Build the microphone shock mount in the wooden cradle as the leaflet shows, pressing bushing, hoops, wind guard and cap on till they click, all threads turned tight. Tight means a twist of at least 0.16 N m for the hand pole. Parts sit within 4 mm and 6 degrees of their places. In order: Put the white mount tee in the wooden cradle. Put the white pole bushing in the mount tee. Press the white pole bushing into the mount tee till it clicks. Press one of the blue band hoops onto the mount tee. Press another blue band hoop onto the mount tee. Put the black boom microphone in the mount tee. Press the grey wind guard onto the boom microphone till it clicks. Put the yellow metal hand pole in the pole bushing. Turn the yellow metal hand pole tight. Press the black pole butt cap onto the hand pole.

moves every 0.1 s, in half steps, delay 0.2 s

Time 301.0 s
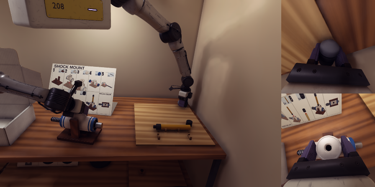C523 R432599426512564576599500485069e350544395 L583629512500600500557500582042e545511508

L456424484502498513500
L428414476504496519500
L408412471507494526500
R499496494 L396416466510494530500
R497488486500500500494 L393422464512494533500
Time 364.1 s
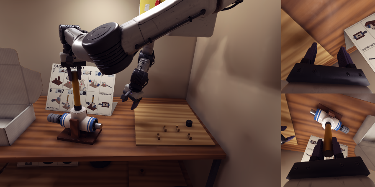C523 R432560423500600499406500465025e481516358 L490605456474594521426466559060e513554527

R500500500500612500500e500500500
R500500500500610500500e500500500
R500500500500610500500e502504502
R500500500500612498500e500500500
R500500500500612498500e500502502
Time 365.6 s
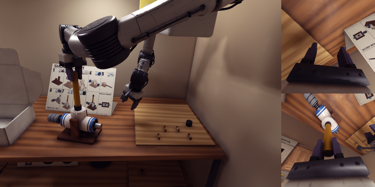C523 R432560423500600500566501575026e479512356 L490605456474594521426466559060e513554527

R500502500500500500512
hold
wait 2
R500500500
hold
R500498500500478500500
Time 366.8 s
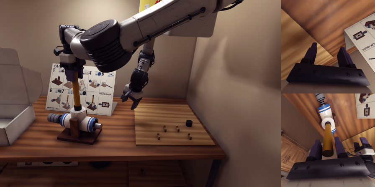C523 R432560423500600500525501597037e480514357 L490605456474594521426466559060e513554527

R500500500500392500500e515532519
R500500500500392500500
R502500500500392500500
R500500500498392502500e519532523
R500500500498414500500
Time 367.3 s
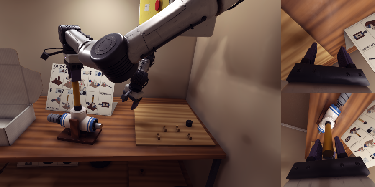C523 R432560423500600500435500576037e485522361 L490605456474594521426466559060e513554527

R500502502500454500500
hold
hold
R500500500500502500494
hold
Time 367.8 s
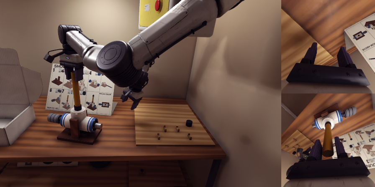C523 R432560423500600499407500537037e488527364 L490605456474594521426466559060e513554527

hold
hold
hold
R500500500500500500494
hold
R500500500500500500494
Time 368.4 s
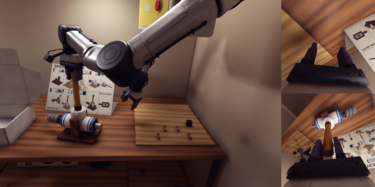C523 R432560423500600499407500538031e488527364 L490605456474594521426466559060e513554527

hold
R500500500500500500494
R500500500500522500500
R500500500500564500500
R500500500500598500500e483472481
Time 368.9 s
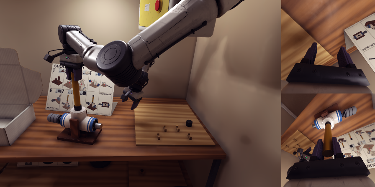C523 R432560423500600499407500537026e488527364 L490605456474594521426466559060e513554527

R500500500500610500500
R500500502500610500500
R500500500500610500500e483470483
R500500500500610498500
R500500500500610498500
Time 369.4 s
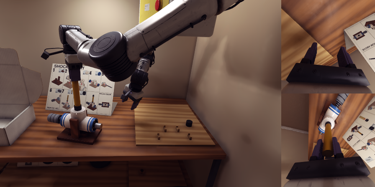C523 R432560423500600499458501591025e484520360 L490605456474594521426466559060e513554527

R500500500500610500500e484472489
R500498500500612500500
R502498500498588500500
R498498500500546500500
hold
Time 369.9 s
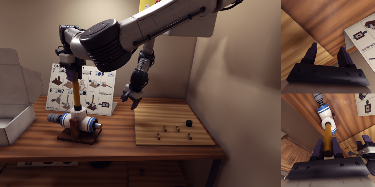C523 R432560423500600500550501586026e480513356 L490605456474594521426466559060e513554527

R500500500500502500500
hold
R500500500500496500490
R500500500500488500500
R500500500500486500500
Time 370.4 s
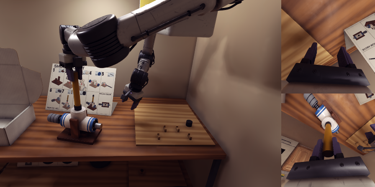C523 R432560423500600499567501575026e479511356 L490605456474594521426466559060e513554527

hold
R500500500498496500519
hold
hold
hold
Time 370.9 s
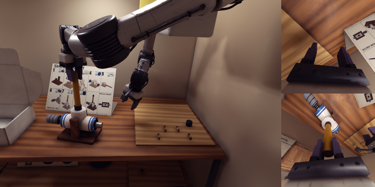C523 R432560423500600500561501579025e479512356 L490605456474594521426466559060e513554527

hold
hold
hold
hold
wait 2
R500498500500462500500e508516504
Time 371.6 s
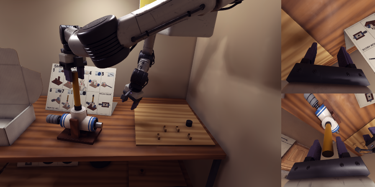C523 R432560423500600499561501579045e479512356 L490605456474594521426466559060e513554527

R500498500502422500500
R500502500502402500500
R500502498500402500500e514526511
R500500500500402500500
R500500502500408500500
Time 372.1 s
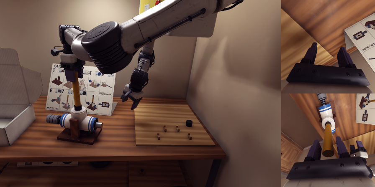C523 R432560422500600500513500599045e481515357 L490605456474594521426466559060e513554527

R500500500498440500500
R500500500498476500500
hold
R500500500500500500460
R500500500500500500460
